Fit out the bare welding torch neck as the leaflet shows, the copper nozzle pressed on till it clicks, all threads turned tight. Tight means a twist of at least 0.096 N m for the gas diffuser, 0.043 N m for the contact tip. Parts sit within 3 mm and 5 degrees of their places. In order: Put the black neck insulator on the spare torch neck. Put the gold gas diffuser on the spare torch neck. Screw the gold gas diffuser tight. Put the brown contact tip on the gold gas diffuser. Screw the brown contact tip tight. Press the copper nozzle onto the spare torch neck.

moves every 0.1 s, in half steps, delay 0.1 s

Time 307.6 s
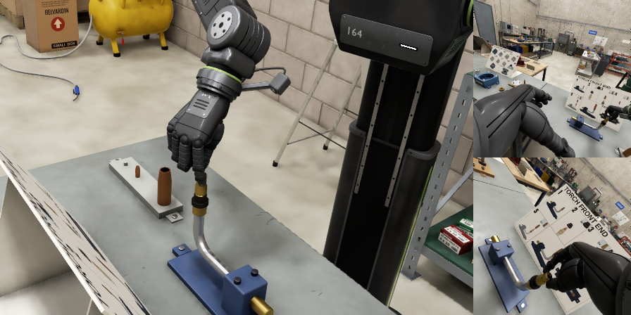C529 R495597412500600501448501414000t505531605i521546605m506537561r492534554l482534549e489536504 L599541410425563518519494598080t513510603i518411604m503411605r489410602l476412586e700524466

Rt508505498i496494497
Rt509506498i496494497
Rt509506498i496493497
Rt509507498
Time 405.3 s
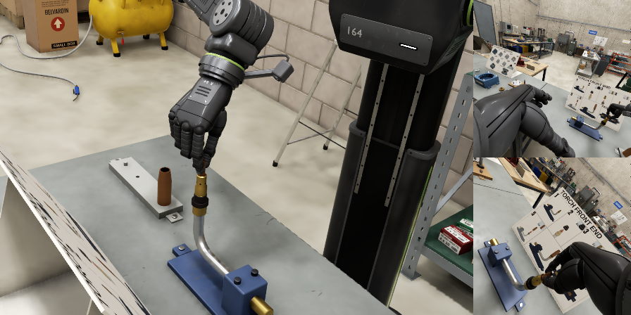C529 R496592412500600500447500415000t513532604i517548605m505537556r492534551l482533546e487546506 L599540410425563518519494598080t513510603i518411604m503411605r489410602l476412586e700524466

hold
Rt502511496i498490496m500500498r500500498l500501498
Rt503507498i496495498m500501499r500501498
Rt504507498
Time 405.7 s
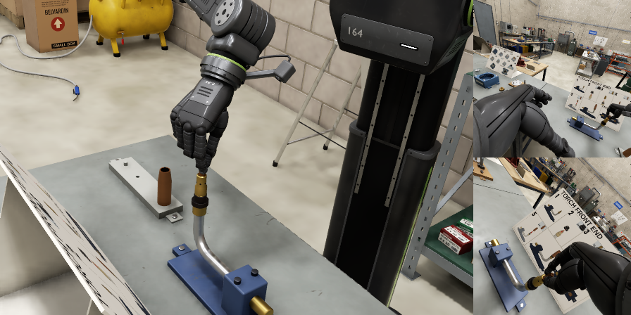C529 R496592412500600500447500415000t511532604i516546605m505537554r492534549l482534544e487546506 L600541410425563518519494598080t513510603i518411604m503411605r489410602l476412586e700524466

Rt505509497i500493497l500501499
Rt504511497i501491497r500501499
Rt502512496i501490496m500500499
Rt500512495i502488495
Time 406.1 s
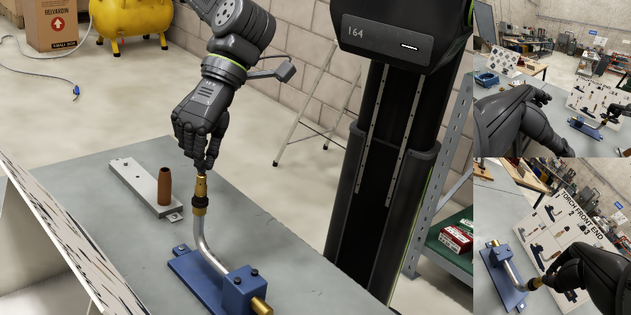C529 R497592412500600500448500415000t516533604i514547605m505537553r492535547l482535543e487546506 L600541409425563518519494598080t513510603i518411604m503411605r489410602l476412586e700524466

Rt499512495i502487494r499501500
Rt497511495i502486494
Rt497509496
hold
hold
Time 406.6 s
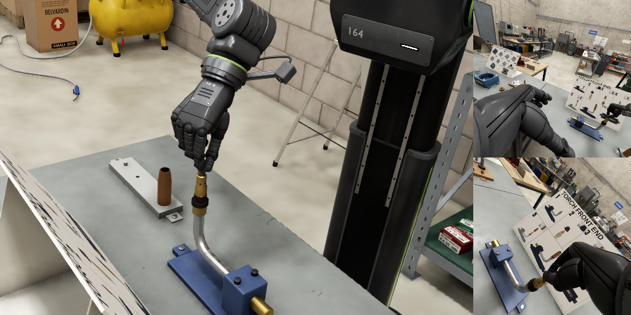C529 R497593411500600500448500415000t518539602i514546604m505537552r491536547l482535543e487546506 L600541409425563518519494598080t513510603i518411604m503411605r489410602l476412586e700524466

R498498506
R498498506500500500500
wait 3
Rt496506497i502488495m500500501
R493498508t495495501i500499499m500500503r500499502l501499502
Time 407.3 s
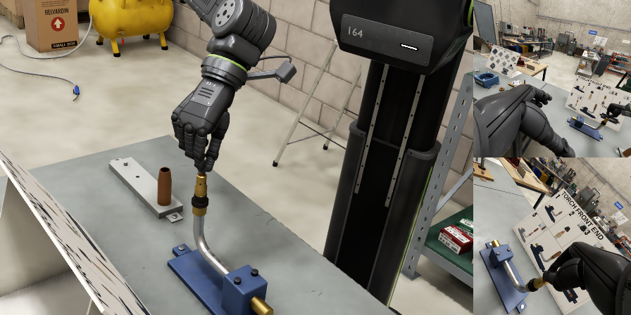C529 R497593411500600500448500415000t518539602i514546605m505537552r491536547l482535543e487546506 L600541409425563518519494598080t513510603i518411604m503411605r489410602l476412586e700524466

R493496510t495482503i499512501m500499508r500498506l501498505
Rt495478503i499517501m500499505r500498507l501498506
Rt494477502i499518501m500500503
Rt498488500i500509500m500500502r500500503l500500503
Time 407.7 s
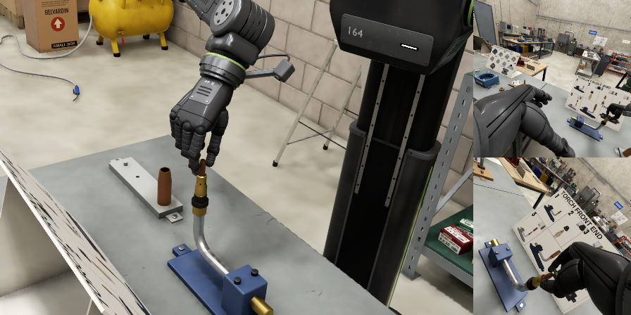C529 R496592413500600500448500415018t513519605i513561606m505536559r491534554l482533549e486546506 L599540410425563518519494598080t513510603i518411604m503411605r489410602l476412586e700524466

R499500502t499496500i500502500m500500504
Rt500501500
hold
hold
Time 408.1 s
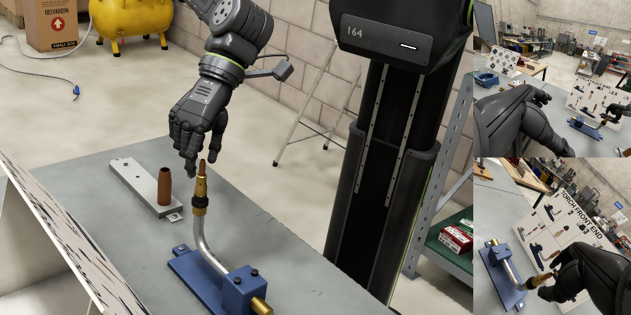C529 R496592412500600500448500415022t513515605i513563606m505536562r491534555l482533550e487546506 L600541409425563518519494598080t513510603i518411604m503411605r489410602l476412586e700524466

hold
hold
hold
hold
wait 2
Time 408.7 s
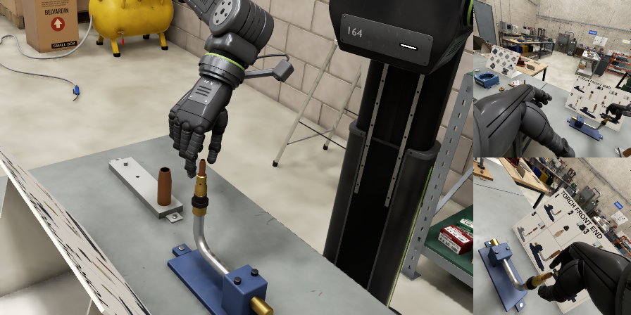C529 R496592412500600500448500415022t513516605i513563606m505536563r491534555l482533550e487546506 L600541410425563518519494598080t513510603i518411604m503411605r489410602l476412586e700524466

Rt500503500i500497500
R497498503499500502500t500505500i500494500
Rt500505500
Rt500505500i500494500
Rt500505500i500494500
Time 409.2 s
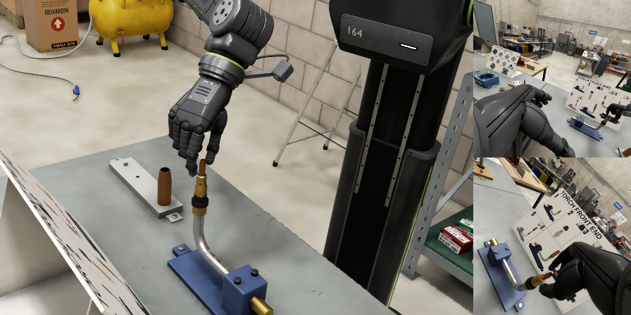C529 R495592412499600500448500415014t513521605i513557606m505536563r491534555l482533550e487546506 L599541410425563518519494598080t513510603i518411604m503411605r489410602l476412586e700524466

Rt500501500i500498500
Rt501512497i502488497m500500499r500500499l500500499
Rt500502500i500499500m500501500r501500500l500499500
Rt500504500i500496500
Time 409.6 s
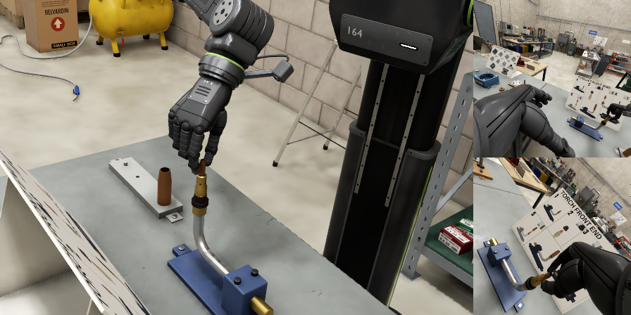C529 R495592412499600500448500415003t513528604i514549605m505536562r491534555l482533550e487546506 L599541410425563518519494598080t513510603i518411604m503411605r489410602l476412586e700524466

Rt499501501i499503501
Rt499503500
Rt500504500m500499500r499500500l500501500
Rt500505500
Rt500502499i500497499
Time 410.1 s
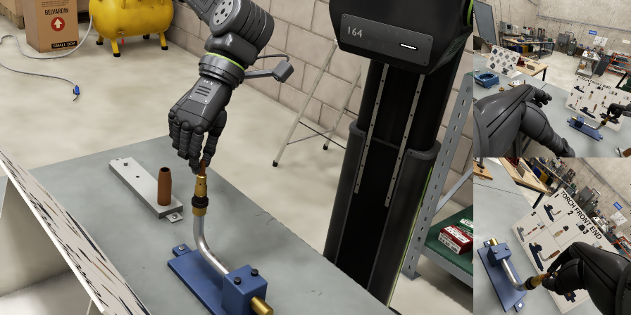C529 R496592412499600500448500415001t513530605i513552606m505537563r492534555l482533550e487546506 L600540410425563518519494598080t513510603i518411604m503411605r489410602l476412586e700524466

Rt501507497i501491497m500500498r500500499l500500499
R499498502t501513495i502486495m500500497r500500497l501500498
Rt501514495
Rm500500497l501500498
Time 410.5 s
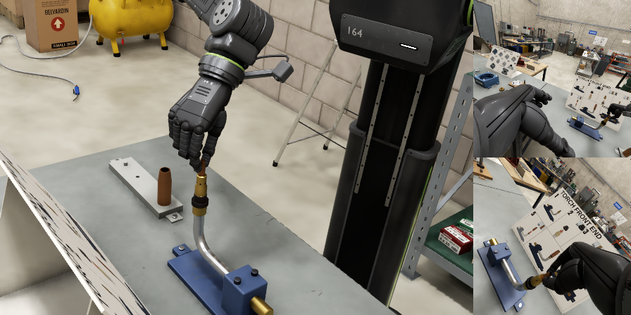C529 R495592412499600500448500415000t512531604i514547604m505537560r491534554l482533549e487546506 L599541410425563518519494598080t513510603i518411604m503411605r489410602l476412586e700524466

Rt502512496i502492497r500500498l501500498
Rt502507498i501496499m500500497r500500498
Rt502505498i501497499r500500498l500500498
Rt501507498i500495499m500500497r500500498l500500498
Rt501509497i500493498r500500498
Rm500500498r500501498l500501498
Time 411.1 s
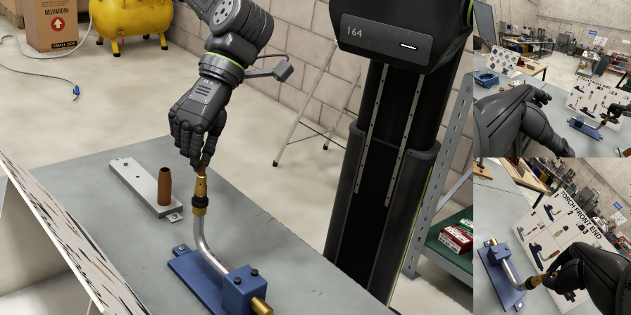C529 R495592412499600500448500415000t512531604i514548605m505537556r492533550l482533545e487546506 L599540410425563518519494598080t513510603i518411604m503411605r489410602l476412586e700524466

Rt502510497i501492497m500500498
Rm500501498
Rt502509497i501494498r500501499l500501499
Rt502510497i501493498
Rt502512496i501491497r500501499
Rt502513495i502490496
Rt502514495i502488495r500501499
Rt503515494
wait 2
Rt501508497i501493497m500500501r500500501l500500501
Rt500496500i501504500m500500502r500499502
Rt498495500l500499502
